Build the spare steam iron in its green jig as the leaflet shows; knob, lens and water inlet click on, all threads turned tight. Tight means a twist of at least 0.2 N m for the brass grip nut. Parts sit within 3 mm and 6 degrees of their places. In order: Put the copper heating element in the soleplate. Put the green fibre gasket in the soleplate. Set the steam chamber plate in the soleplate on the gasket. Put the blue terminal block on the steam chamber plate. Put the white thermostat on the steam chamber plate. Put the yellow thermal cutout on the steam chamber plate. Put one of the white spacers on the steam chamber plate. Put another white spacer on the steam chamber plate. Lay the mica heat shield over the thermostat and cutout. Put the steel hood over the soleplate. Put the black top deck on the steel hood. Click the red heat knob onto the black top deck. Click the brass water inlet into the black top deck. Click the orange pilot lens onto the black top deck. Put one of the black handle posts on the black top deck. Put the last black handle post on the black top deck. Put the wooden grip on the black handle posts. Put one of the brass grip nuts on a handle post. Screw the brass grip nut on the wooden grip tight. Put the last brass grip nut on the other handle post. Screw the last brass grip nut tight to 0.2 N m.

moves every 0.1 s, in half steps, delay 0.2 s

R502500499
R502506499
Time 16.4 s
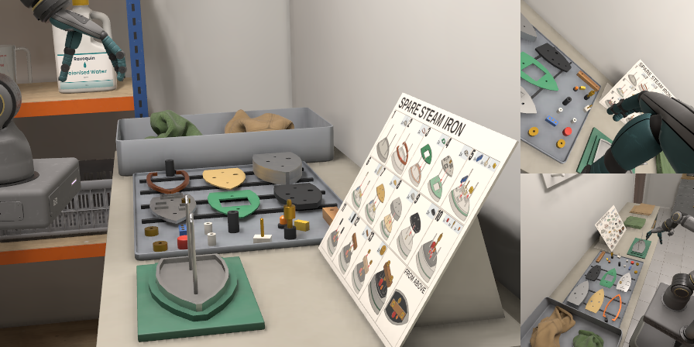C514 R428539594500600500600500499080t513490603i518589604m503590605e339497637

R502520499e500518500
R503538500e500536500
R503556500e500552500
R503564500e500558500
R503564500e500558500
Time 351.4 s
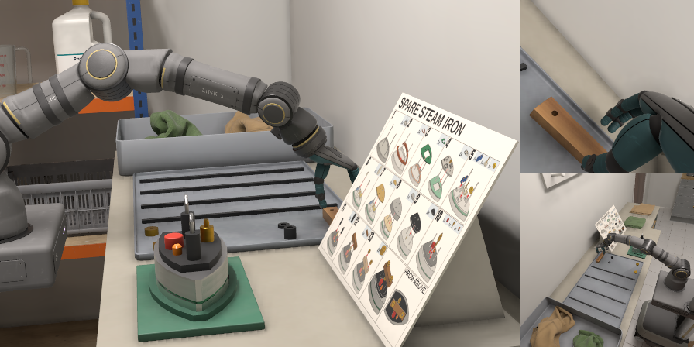C514 R533604608500600500599500515042t513512605i518566605m503567605e432541613

R501530504
R501518502
hold
hold
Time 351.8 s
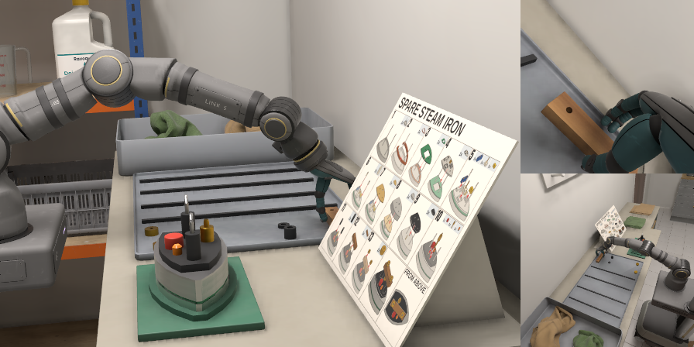C514 R533610610499600500599501515042t513512605i518566605m503567605e433543614

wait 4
R499498498
hold
hold
hold
R499500498t500505500i500495500m500495500
hold
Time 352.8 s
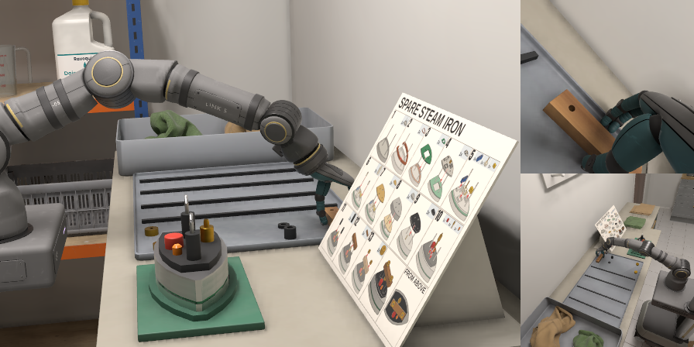C514 R533611610500600500599500515042t513512605i518566605m503567605e433543614

Rt500505500i500495500m500495500
Rt500505500i500495500m500495500
Rt500504500i500495500m500495500
Rt500504500i500495500m500495500
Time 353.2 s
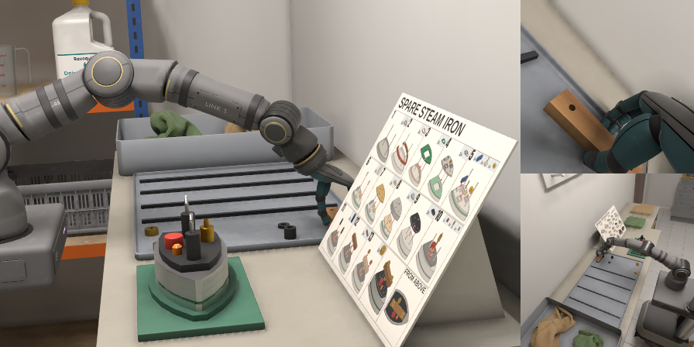C514 R533611609500600500599500515030t513517605i518560605m503560605e433543614

Rt500505500i500495500m500495500
Rt500504499i500498500m500499500
Rt500512497i500494498m500498499
Rt501519495i499490497m500496498
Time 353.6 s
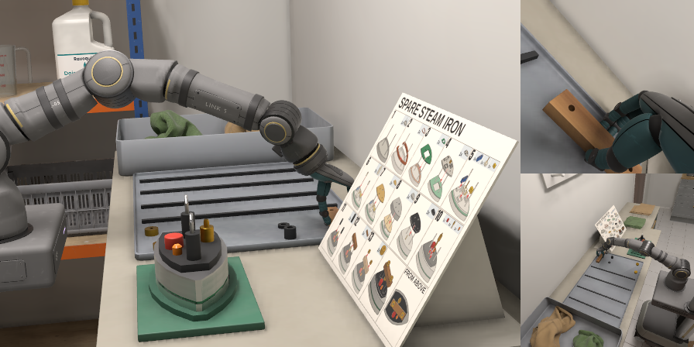C514 R533611609500600500599500515025t513519605i518557606m503557606e433543614

Rt501519494i499489496m500494497
Rt502520494i499487496m500492497
Rt502519494i500487496
hold
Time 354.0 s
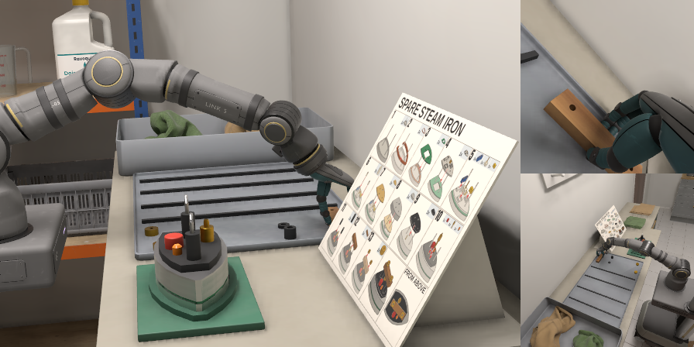C514 R533611609500600500599500515023t513521604i517557605m503557605e433543614

Rm501493498
hold
R500496500
R500482500
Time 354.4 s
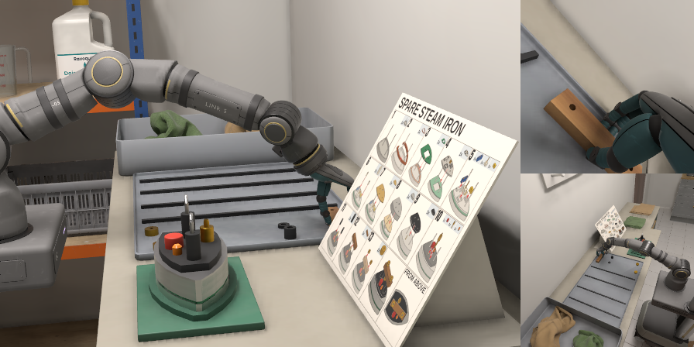C514 R533611609500600500599500515023t513521604i518556605m504557605e433543614

R500464500
R500438500
R499414498
R499390498
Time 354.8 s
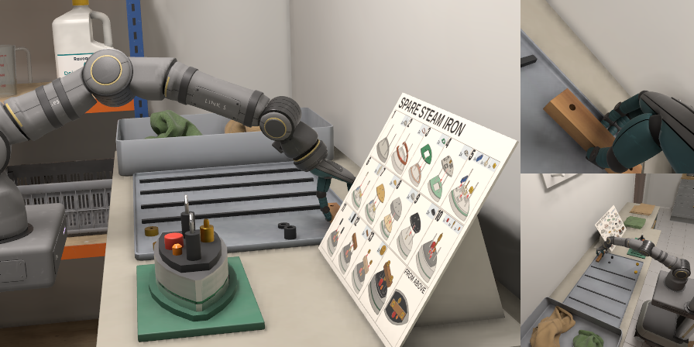C514 R533608610500600500599500515023t513521604i518556605m504557605e433543614

R499370498
R499358498
R500356497
R500362500
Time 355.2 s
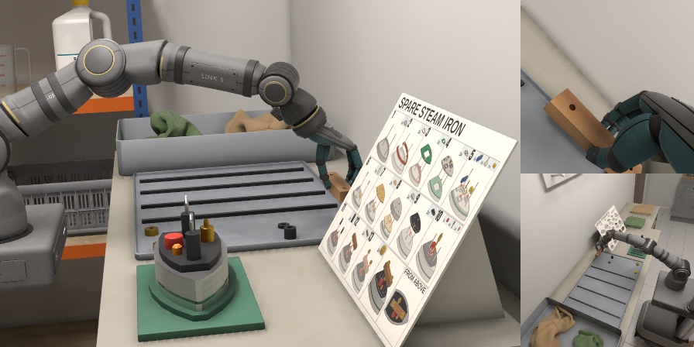C514 R533588610500600500599500516023t513521604i518556605m504557605e430537613

R502376499
R500396500
R496422498e529556447
R493452498e521544458
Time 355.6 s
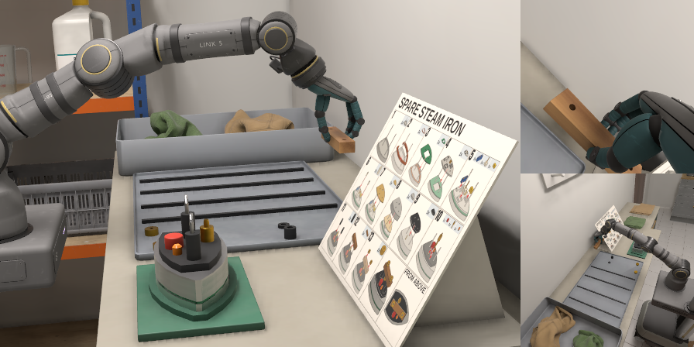C514 R533570610500600500599500515023t513521604i518556605m504557605e431538610

hold
hold
hold
hold
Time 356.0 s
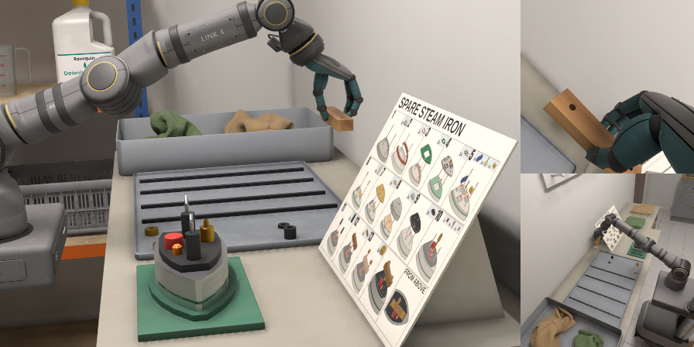C514 R532562609500600499599500515023t513521604i518556605m504557605e435545602

hold
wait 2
B498494500
B495485500
R499498496 B491473500
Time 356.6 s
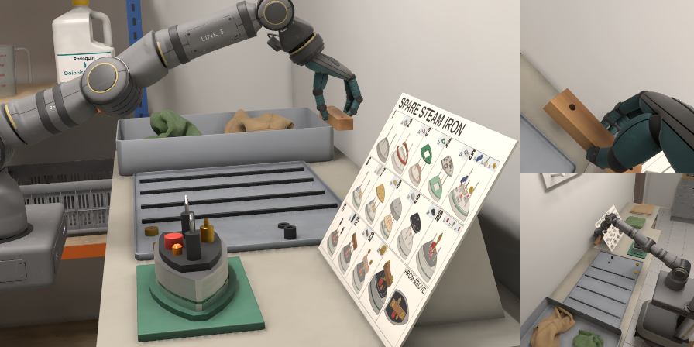C514 R532562610500600500599500515023t513521604i518556605m504557605e435545602

B488463500
B485453500
B483446500
B481440500
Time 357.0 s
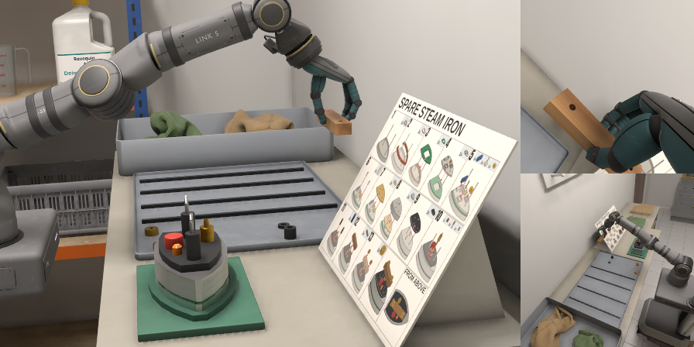C514 R530562595500600499599500515023t513521604i518556605m504557605e432545587

B480435500
B479433500
B479433500
B479435500
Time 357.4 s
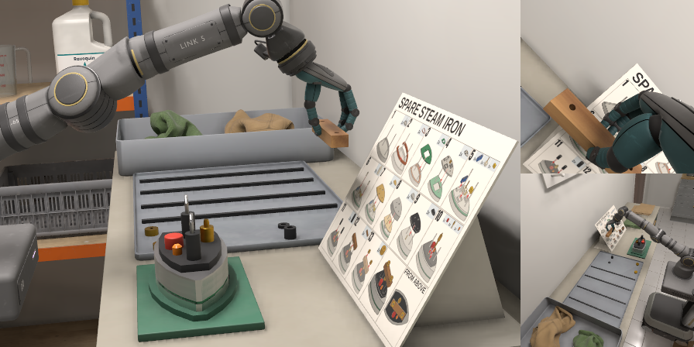C514 R526562568500600500599500515023t513521604i518556605m504557605e428545560

B480438500
B482444500
B485451501
B488460501
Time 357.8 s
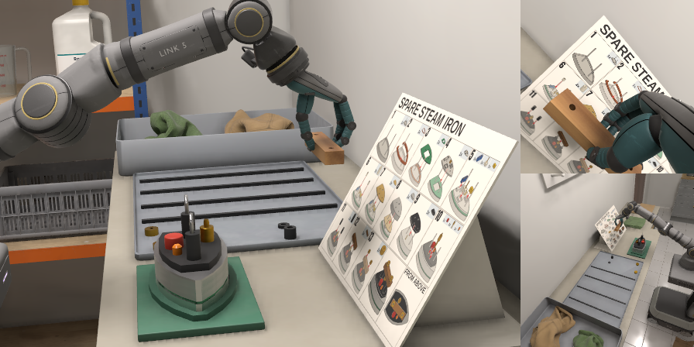C514 R522562544500600500599500515023t513521604i518556605m504557605e425545540

B491471500
B494482500
hold
hold
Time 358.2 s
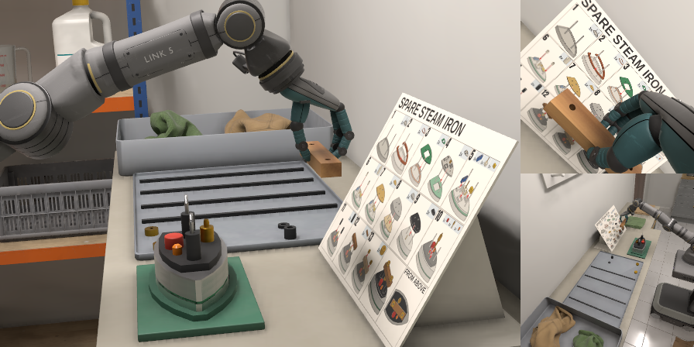C514 R519562528500600500599500515023t513521604i518556605m504557605e422545522

hold
hold
hold
R493498501e476450534
